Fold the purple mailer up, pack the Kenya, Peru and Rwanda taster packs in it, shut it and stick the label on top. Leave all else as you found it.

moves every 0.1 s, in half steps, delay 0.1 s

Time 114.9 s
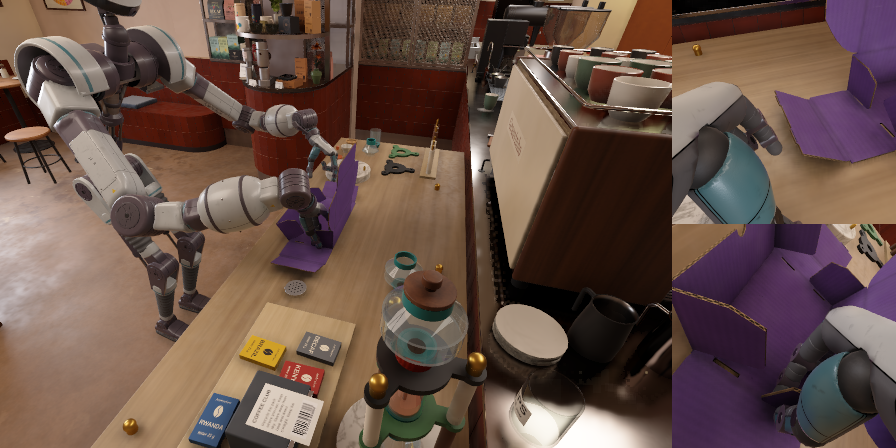C535 R486672462516597482533512594025t518551651i529568651m502627650e365639446 L485672567486588455405500530055t521493653i521391655m508446593e386647676

L484508436506498497500
L480500431513494494500
L480490431520490486500
L480484435525486477500
L483476443524480469500i500501499
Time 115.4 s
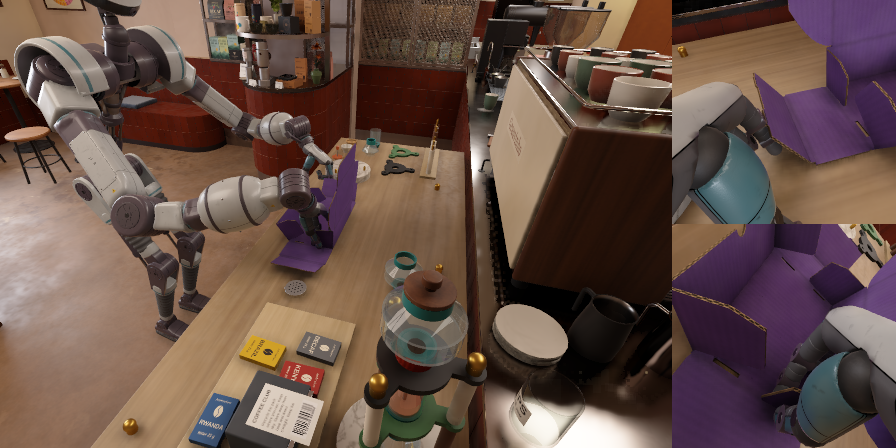C535 R486672462516597482533512594025t518551651i529568651m502627650e365639446 L480671552494593463403504525055t521493653i521390655m508446593e389653664

L484472454519474462500
L485474458515470460500
L485478456513470459500i501501500
L486480448513468459500e482544419
L487482444513466461500
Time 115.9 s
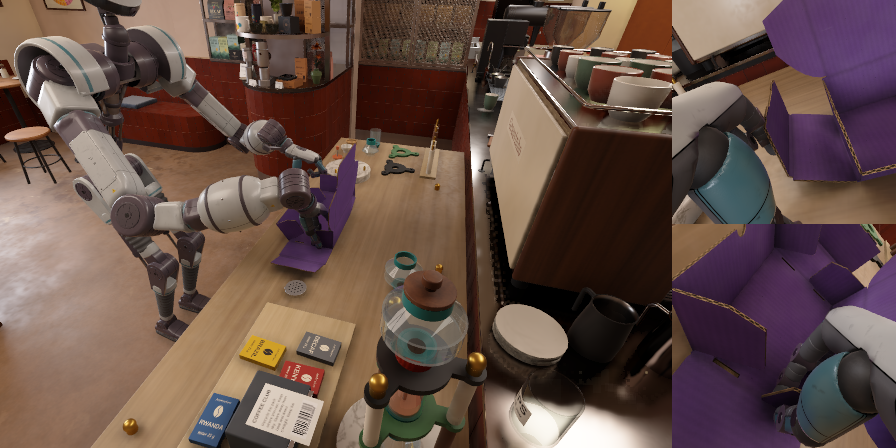C535 R486672462516597482533512594025t518551651i529568651m502627650e365639446 L477664541532593480406533505055t521493653i521390654m508446593e385664648

L485486442512466467500i501501501
L487490440511468475500
L495492443510472485500i501502501
L504492448507476493500e511506407
L521496458504488500500e520494436
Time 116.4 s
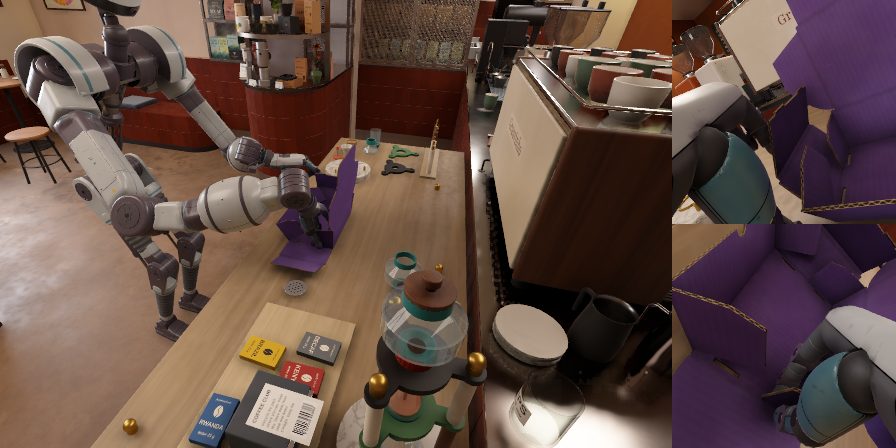C535 R486672462516597482533512594025t518551651i529568651m502627650e365639446 L475659528554584499417553484054t521493653i521391655m508446593e384671623

L534498470501500504500e524488467
L543498479499510506500e526486489
L541500479499516508500e526486503
L531502476499528506500e523484525
L520506472500540504500e520482549
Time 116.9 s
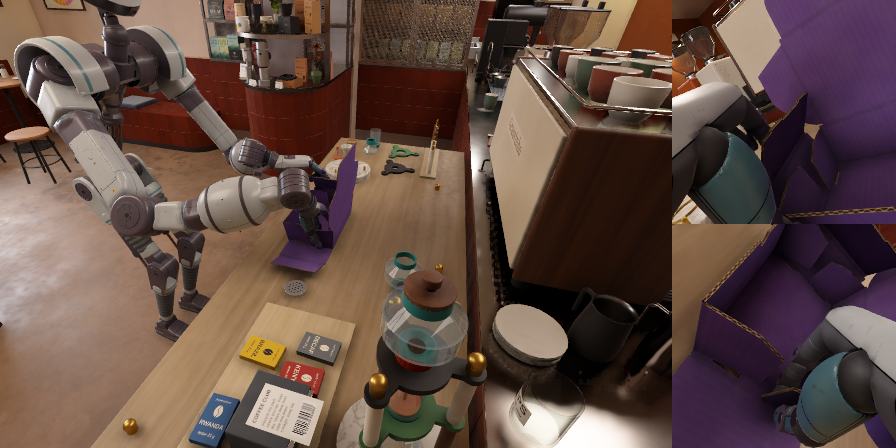C535 R486672462516597482533512594025t518551651i529568651m502627650e365639446 L482657521551586498414550488055t520494653i522392655m508446593e391667620

L513510473499548506500e522478565
L511516475499548510500t502499501i500499500e528472564
L513522477504540521500
L515530478510528530500t503497501
L517534476522514533500t501498500i501502500
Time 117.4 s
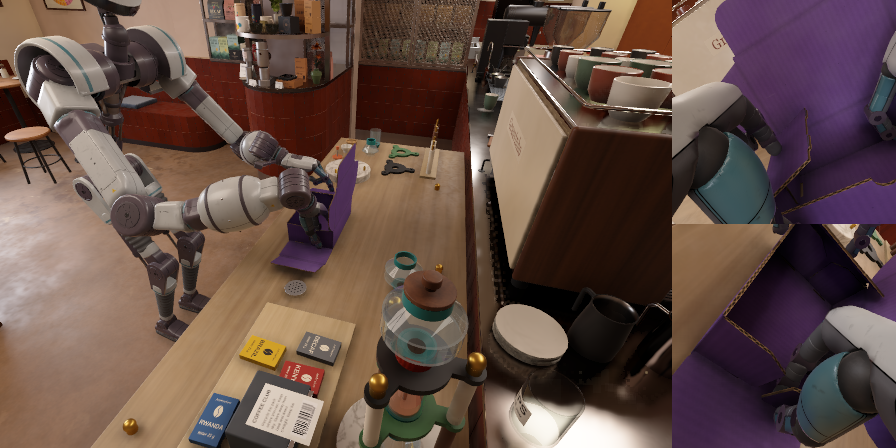C535 R486672463516597482533512593025t518551651i529568651m501626651e365639446 L484660515536592484411539523057t521496654i521390655m508446593e399660630

L517538480534502532500t501493500i501506500m500500498
L514536486537496527500m500500497
L513528492534494520500t500493500i500507500m500500496
L510522497523496513500t501492500i500508500m500500496
Lt501490500i501509500m500500496
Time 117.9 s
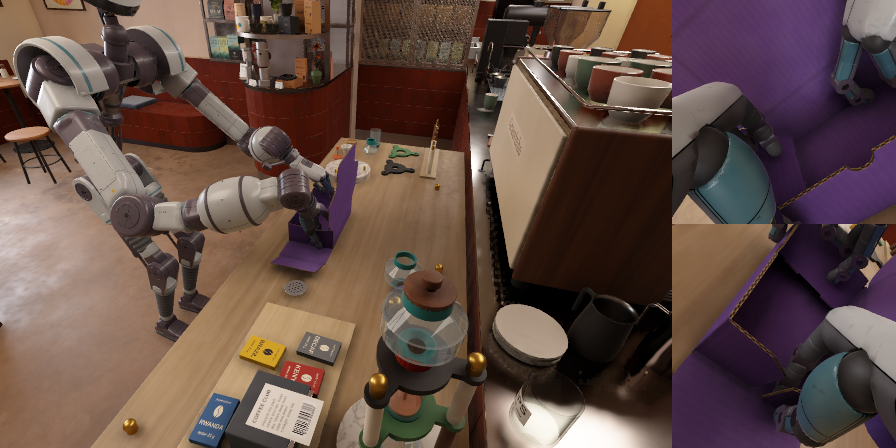C535 R486672462516597482533512594026t518551651i529568651m501627650e365639446 L485665512519598507406516529053t521493653i522394654m508446590e409653617

Lt501488500i500509500m500500496
Lm500500496
Lt501492500i500503500m500500496
Lt501494500i500499500m500500496
Lt501495500i500498500m500500498
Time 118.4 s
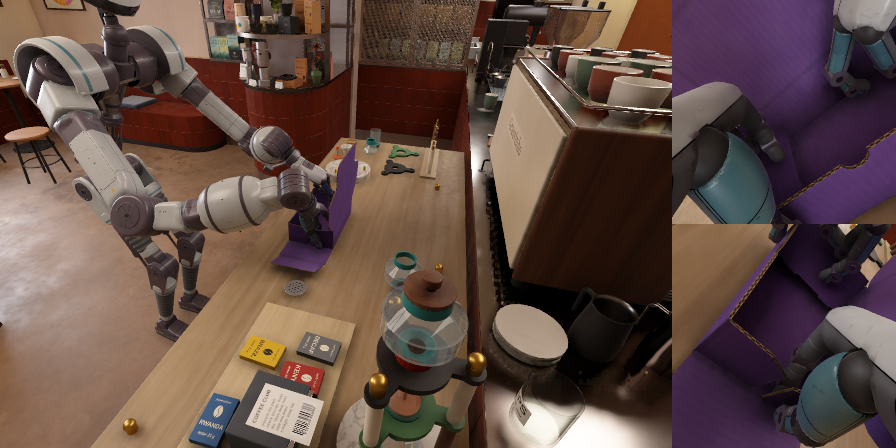C535 R486672462516597482533512594026t518551651i529568651m501627650e365639446 L484666512517598509405514529048t521491653i522401655m508445584e409653617

L510514501508498503500t500496500i499496500m500500501
L514520502519498506500t500497500m500500503
L516526504531496514500i499496500m500500504e529470463
L515532506538494519500t500497500m500500504
L515530510534490518500m500500504
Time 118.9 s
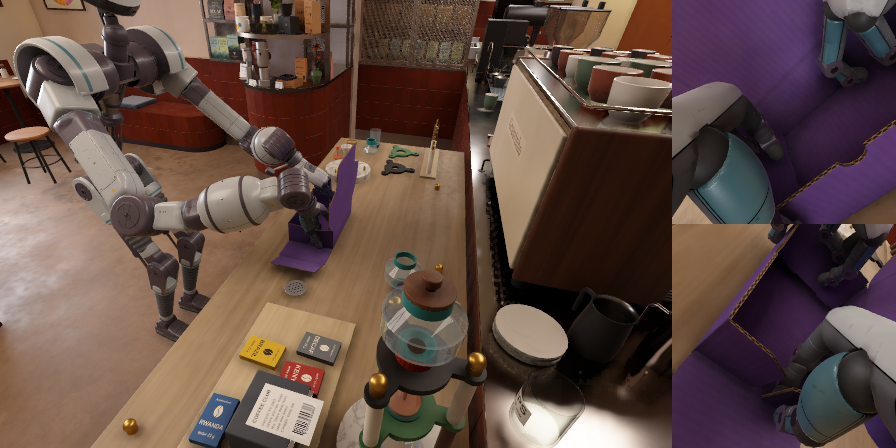C535 R486672462516597482533512594026t518551651i529568651m501627650e365639446 L485668513511597523405504530051t522493653i522397655m508446585e414648610

L514530516526486515500t499497500m500500503
L514522520515486510500i499499500m500500502
Lm500500502
L509512511504494502500
hold
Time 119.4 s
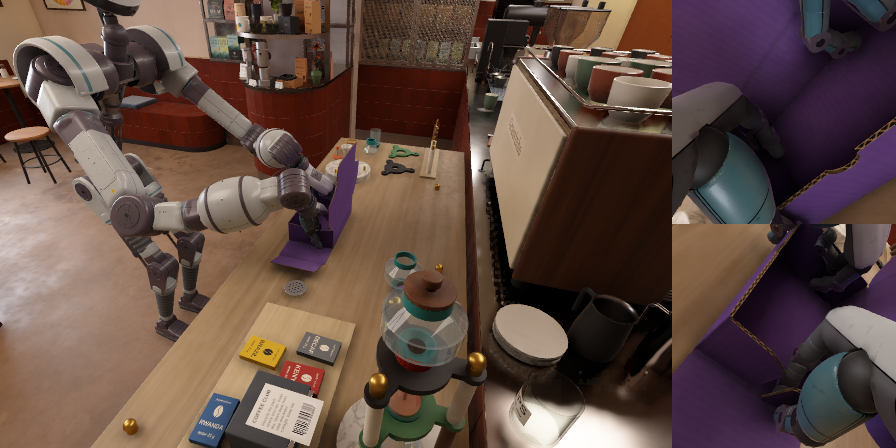C535 R486672463516597482533511594026t518552651i529568651m501628650e365639446 L486670515502593537403492524051t521492653i524395655m508446590e416645604

Lm500500501
hold
hold
L507498505498496498500
L506486503491496493500
L506474503485498490500
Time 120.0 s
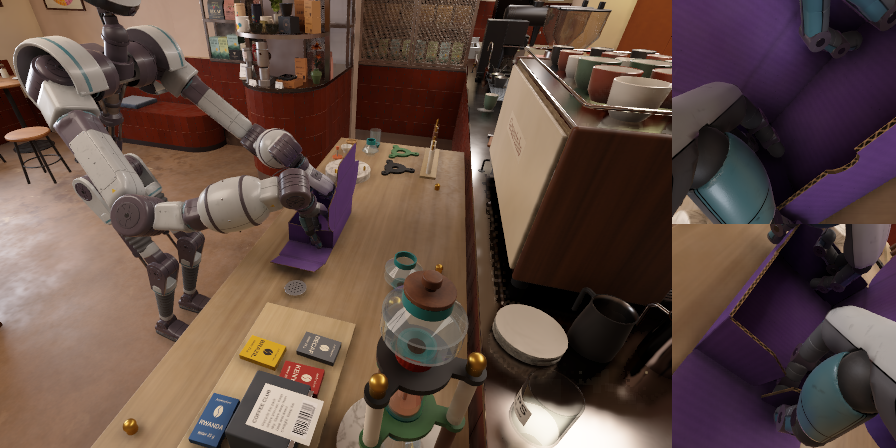C535 R486672463516597483533511594026t518552651i529568651m501628650e365639446 L486670515503593536403494523051t521492653i524395655m508446591e416646605

L503472504479498491500
L505478507470498496500
L507486509464498502500
L509494509465500506500e479522540
L509500509473498507500e484518532
